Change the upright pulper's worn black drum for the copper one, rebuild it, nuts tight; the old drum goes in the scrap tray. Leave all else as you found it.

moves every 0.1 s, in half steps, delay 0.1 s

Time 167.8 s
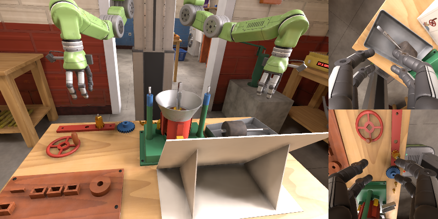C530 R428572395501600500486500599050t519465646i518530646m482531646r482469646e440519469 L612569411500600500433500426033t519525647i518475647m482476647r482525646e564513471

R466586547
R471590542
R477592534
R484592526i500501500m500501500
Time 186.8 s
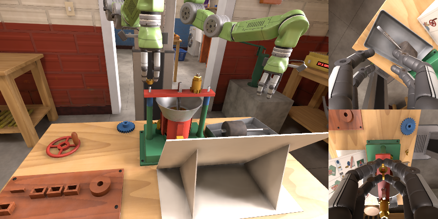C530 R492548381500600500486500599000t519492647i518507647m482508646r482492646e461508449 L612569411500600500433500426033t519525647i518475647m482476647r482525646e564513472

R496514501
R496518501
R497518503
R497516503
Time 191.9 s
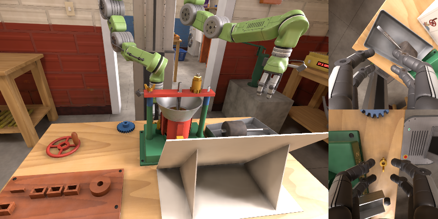C530 R496612420500600500486500599030t519477647i518523646m482523646r482477647e449538480 L612569411500600500433500426033t519525647i518475647m482476647r482525646e564514471

R499528502
R498514500
hold
hold
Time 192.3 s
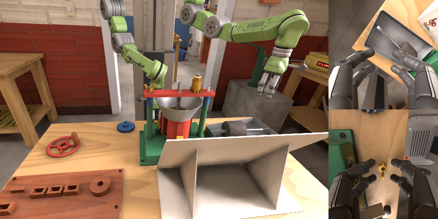C530 R497618420500600500486500599030t519477647i518523646m482523646r482477647e449539479 L612569411500600500433500426033t519525647i518475647m482476647r482525646e564514471

hold
Rt500506500i500495500m500495500r500505500
hold
Rt500506500i500495500r500505500
Rt500506500i500495500m500495500r500505500
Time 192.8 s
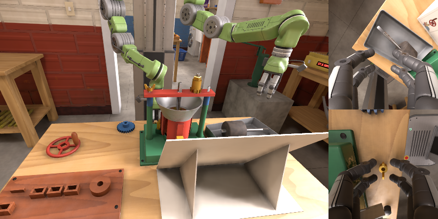C530 R496618420500600500486500599023t519482647i518520646m482519646r482480647e449539480 L612569411500600500433500426033t519525647i518475647m482476647r482525646e564514471

Rt500506500i500495500m500495500r500505500
Rt500506500i500495500m500495500r500505500
Rt500506500i500495500m500495500r500506500
Rt500506500i500495500m500495500r500506500
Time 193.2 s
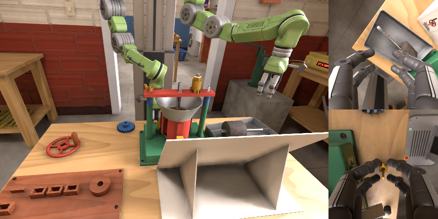C530 R496618420500600500486500599010t519489647i518515647m482514646r482486647e449539480 L612569411500600500433500426033t519525647i518475647m482476647r482525646e564514471

Rt500505500i500495500m500495500r500506500
Rt500502500i500498500m500495500r500506500
Rt500502499m500499500r500502499
Rt500507496i500491496m500492496r500508496
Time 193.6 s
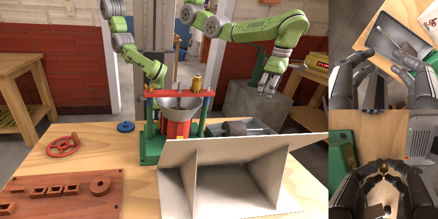C530 R496618420500600500486500599002t519493648i518512647m482510647r482491648e449539480 L612569411500600500433500426033t519525647i518475647m482476647r482525646e564514471

Rt500512494i500483492m500485492r500515492
Rt500515492i500478489m500480489r500520489
R499486502i500479490m500481491
R499466502m500482491r500519490
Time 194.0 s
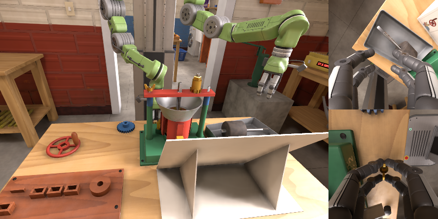C530 R496618420500600500486500599000t519495646i518510646m482508646r482493646e449539480 L612569411500600500433500426033t519525647i518475647m482476647r482525646e564514471

R498440500t499513493
R500418500
R500406502
R501398504
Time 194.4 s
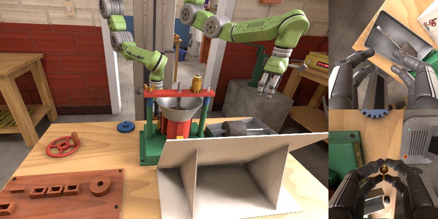C530 R496607420500600499486501599000t519495646i518510646m482508646r482493646e448537481 L612569411500600500433500426033t519525647i518475647m482476647r482525646e564514471

R503396503
R507396503
R520400506
R537406508
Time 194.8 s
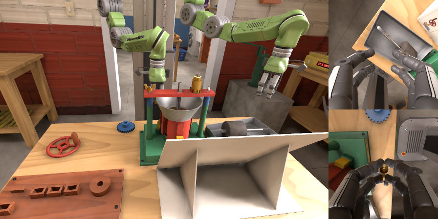C530 R497585421501600499486501599000t518495646i518510646m482508646r482493646e448532481 L612569411500600500433500426033t519525647i518475647m482476647r482525646e564514471

R556414509
R570426508
R578436508
R584442507
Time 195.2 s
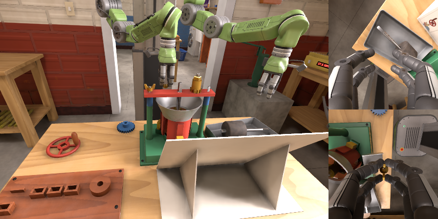C530 R509567422500600499486501599000t518495646i518510646m482508646r482493646e456525475 L612569411500600500433500426033t519525647i518475647m482476647r482525646e564514471

R585446496
R584450480
R577458459
R565466437e567448443 Le501502498
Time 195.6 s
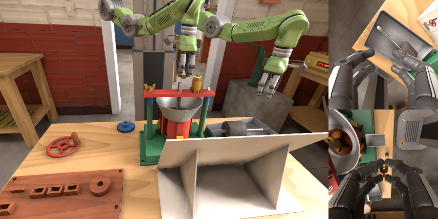C530 R527555421499600500486500599000t518495646i518510646m482508646r482493646e470516467 L612569411500600500433500426033t519525647i518475647m482476647r482525646e564514471

R553474420
R539482411
R526488412
R518490420
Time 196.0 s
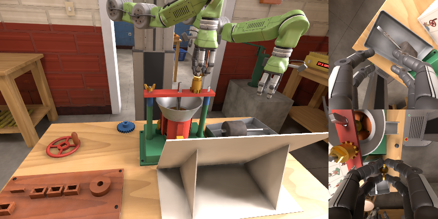C530 R540550405499600501486499599000t518495646i518510646m482508646r482493646e483506453 L612569411500600500433500426033t519525647i518475647m482476647r482525646e564514471

R513494435
R509496451
R503498469
hold
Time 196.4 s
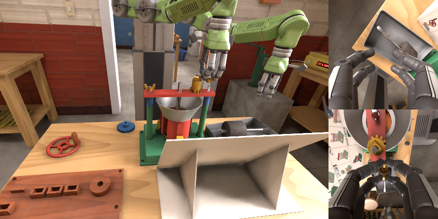C530 R544548391499600501486499599000t518495646i518510646m482508646r482493646e489500443 L612569411500600500433500426033t519525647i518475647m482476647r482525646e564514471

hold
R496498501
hold
hold
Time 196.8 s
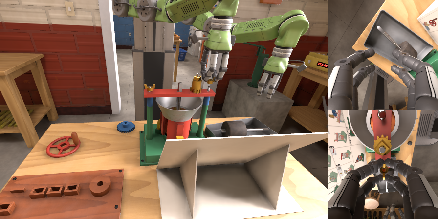C530 R544548389500600500486500599000t518495646i518510646m482508646r482493646e490499442 L612569411500600500433500426033t519525647i518475647m482476647r482525646e564514471

R496506499
R496514499
R496518501t500513494
R496518501
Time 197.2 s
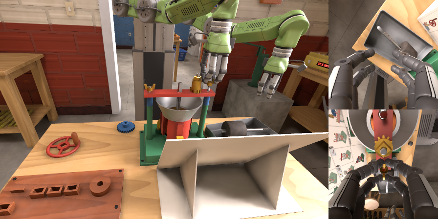C530 R544550388500600500486500599000t518495646i518510646m482508646r482493646e489500442 L612569411500600500433500426033t519525647i518475647m482476647r482525646e564514471

R497516503
R497514503
hold
hold
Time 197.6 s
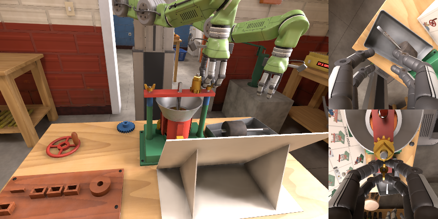C530 R544554388500600500486500599000t519495646i518510646m482508646r482493646e489502442 L612569411500600500433500426033t519525647i518475647m482476647r482525646e564514471

hold
Rt500506497i500489496m500490496r500510496
Rt499500500i500499500m500499500r500501500
Rt500499500i500501500m500501500r500499500
Rt500499500i500501500m500501500r500499500
Rt500499499i500502499m500502499r500498499
Rt500498499i500502499m500502499r500498499
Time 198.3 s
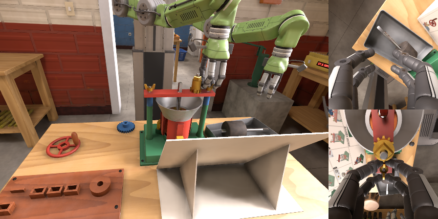C530 R544554388500600500486500599003t519493647i518512647m482510646r482490647e489502442 L612569411500600500433500426033t519525647i518475647m482476647r482525646e564514471

Rt500490500i500508500m500509500r500492500
Rt500485500i500513500m500514500r500487500
Ri500510500m500511500
Ri500504500m500505500
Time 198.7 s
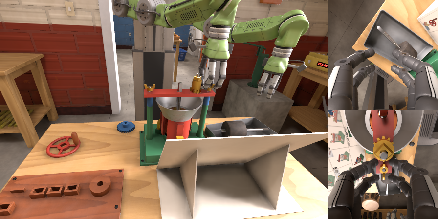C530 R544554388500600500486500599024t519481647i518521646m482520646r482481646e489502442 L612569411500600500433500426033t519525647i518475647m482476647r482525646e564514471

hold
hold
R498490500
R499474502
R497462503499500502500
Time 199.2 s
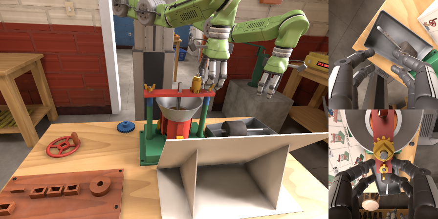C530 R544553388500600500486500599029t519477646i518523646m482523646r482477646e489502442 L612569411500600500433500426033t519525647i518475647m482476647r482525646e564514471

R496460501497500505500
R500466498490500509500
R501478496483498516500
R499488494478496522500
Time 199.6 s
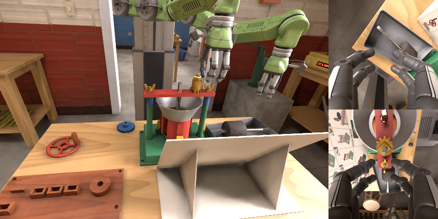C530 R544546388497600496486503599029t519477646i518523646m482523646r482477646e491498442 L612569411500600500433500426033t519525647i518475647m482476647r482525646e564514471

R501490494476496522500
R501492494476496522500
R499492494477498524500
R499492496481498517500
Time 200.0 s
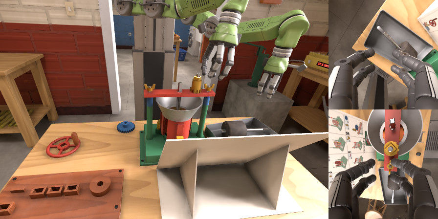C530 R544544385481596480481517597029t519477646i518523646m482523646r482477646e496495446 L612569411500600500433500426033t519525647i518475647m482476647r482525646e564514471

R498494500492498508500
hold
hold
hold
